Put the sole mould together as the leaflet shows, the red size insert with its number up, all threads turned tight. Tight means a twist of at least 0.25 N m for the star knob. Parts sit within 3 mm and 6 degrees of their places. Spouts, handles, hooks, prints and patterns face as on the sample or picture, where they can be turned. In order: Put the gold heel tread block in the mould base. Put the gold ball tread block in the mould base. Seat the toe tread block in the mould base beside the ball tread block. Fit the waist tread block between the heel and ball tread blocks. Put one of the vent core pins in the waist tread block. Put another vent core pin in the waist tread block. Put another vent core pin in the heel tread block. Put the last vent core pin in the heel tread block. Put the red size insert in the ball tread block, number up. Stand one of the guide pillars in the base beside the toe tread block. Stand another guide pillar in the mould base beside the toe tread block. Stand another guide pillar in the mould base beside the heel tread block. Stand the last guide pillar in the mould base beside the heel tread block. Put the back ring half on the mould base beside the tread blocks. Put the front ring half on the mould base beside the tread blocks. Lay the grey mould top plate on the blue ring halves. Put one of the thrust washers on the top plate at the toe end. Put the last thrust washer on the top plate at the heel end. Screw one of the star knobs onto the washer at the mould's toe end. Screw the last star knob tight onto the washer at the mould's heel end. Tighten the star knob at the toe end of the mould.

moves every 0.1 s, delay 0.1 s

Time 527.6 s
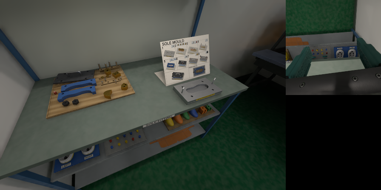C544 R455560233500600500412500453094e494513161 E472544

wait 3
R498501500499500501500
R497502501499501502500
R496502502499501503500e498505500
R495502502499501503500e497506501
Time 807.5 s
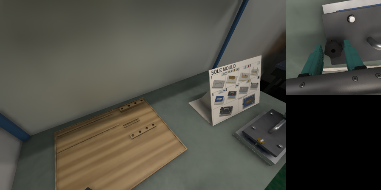C542 R683613335500600500420500439044e647530260 E465542

R500500500500441500500
R500500500500441500500e501502499
R500500499500441500500
R500499500500441500500e500502498
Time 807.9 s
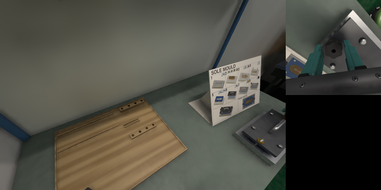C542 R683614335500600500495500400044e648532260 E465542

R500500500500445500460
R500500501500466500460
R500500500500488500460
hold
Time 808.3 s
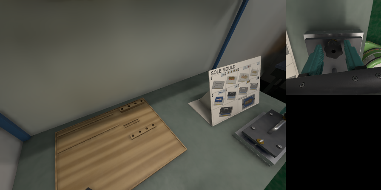C542 R683614335500600500564500423040e648534259 E465542

R500500500500500500465
hold
R499500500500504500500
R499500500500524500500e500497501
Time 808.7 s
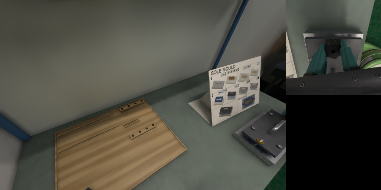C542 R683614335500600500564500423031e648534259 E465542

R500500500500546500500
R500500500500556500500e500495501
R500500500500558500500
R499500500500559500500
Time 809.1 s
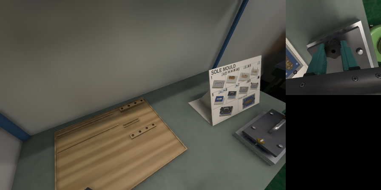C542 R683613335500600500513500401031e648532260 E465542

R499500500500559500500e500496502
R499500500500559500500
R500500500500559500500e499494503
R500500501500559500500
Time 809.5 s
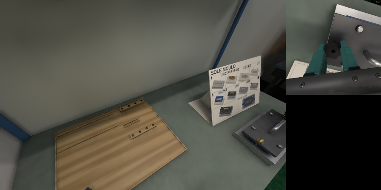C542 R683614335500600500433500426031e647531260 E465542

R500500501500559500500e498494501
R500500501500559500500
R500500501500559500500e499495504
R500500501500559500500
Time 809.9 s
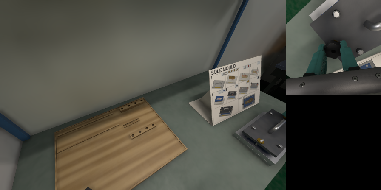C542 R683614335500600500400500504031e647529261 E465542

R500500501500559500500e498493504
R500500501500558500500
R500500501500558500500
R500500500500559500500e498492504
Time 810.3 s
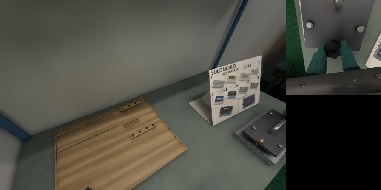C542 R683613335500600500439500579031e647526262 E465542

R500500500500559500500
R500500500500559500500
R500500500500559500500e497492505
R500500500500559500500
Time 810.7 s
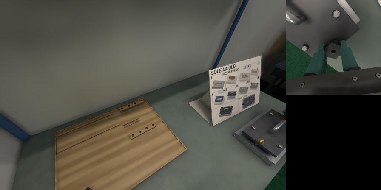C542 R683614335500600500532500595031e646522264 E465542

R500500500500559500500e496490509
R500500500500559500500
R500500500500555500513
R500500500500534500500
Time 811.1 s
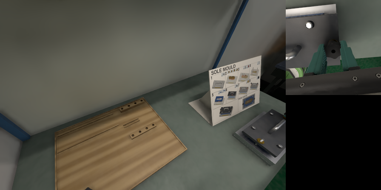C542 R683614335500600500589500546031e644519267 E465542

R500500500500513500500
hold
hold
hold
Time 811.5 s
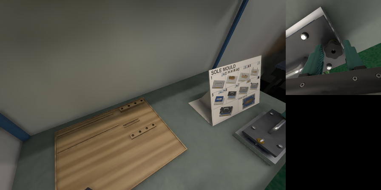C542 R683614335500600500599500516044e644519268 E465542

hold
hold
R500500500500475500500e501502499
R500500500500451500500
R500500500500442500500
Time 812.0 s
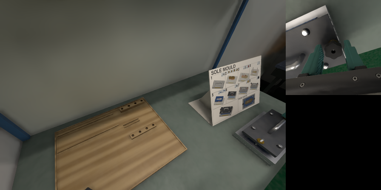C542 R683614335500600500592500540044e644519267 E465542

R500500499500442500500e503507493
R500499500500441500500
R500499500500441500500
R500500500500442500500e503508497
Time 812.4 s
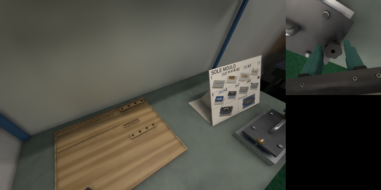C542 R683614335500600500528500596044e645522264 E465542

R500500500500442500500
R500500500500441500500e501505497
R500500499500441500500
R500499500500441500500
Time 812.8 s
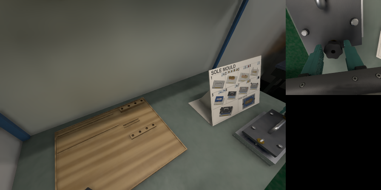C542 R683614335500600500436500577044e647526262 E465542

R500500500499441500500e500506498
R500500500500441500500
R499499500500441500500e501504498
R500500500500442500500
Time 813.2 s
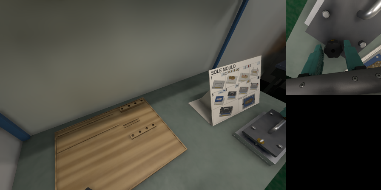C542 R683614335500600500401500511044e647529261 E465542

R500500500500442500500e501504500
R500500499500441500500
R500499500500441499500
R500501500500441500500e501505498
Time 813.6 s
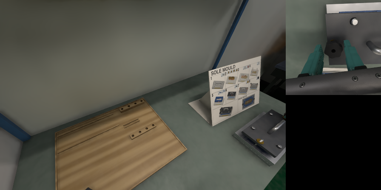C542 R683614335500600500427500431044e647531260 E465542

R500500500500441500500
R500499500500441500500e501501499
R500500500500442500500
R500500500500442500500e500502498
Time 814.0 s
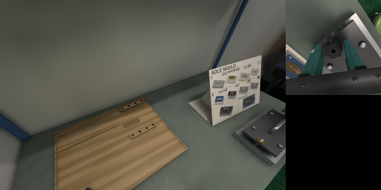C542 R683613335500600500517500401044e648533260 E465542

R500500500500445500460
R500499500500465500460
R499500500500487500460
R500500500500498500460
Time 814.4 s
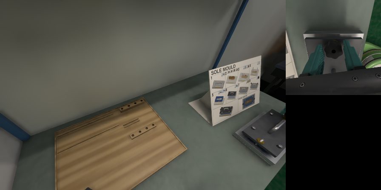C542 R683614335500600500564500423037e648534259 E465542

R500500500
hold
R500500500500504500500
R500500500500525500500
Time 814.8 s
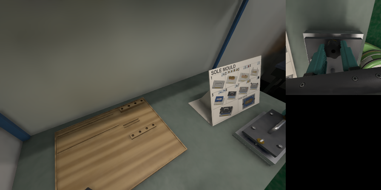C542 R683614335500600500564500423031e648534259 E465542

R500500500500546500500
R500500500500556500500e500493502
R500500500500559500500
R500500500500559500500e500494502
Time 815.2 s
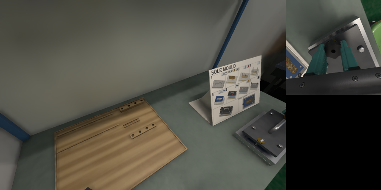C542 R683613335500600500503500400031e648533259 E465542

R500500500500559500500
R500500500500559500500e500495503
R500500500500559500500
R500500500500559500500
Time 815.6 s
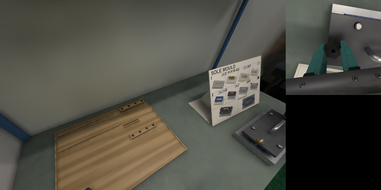C542 R683614335500600500425500434031e647532260 E465542

R500500500500559500500
R500500500500559500500
R500500500500559500500
R500500500500559500500
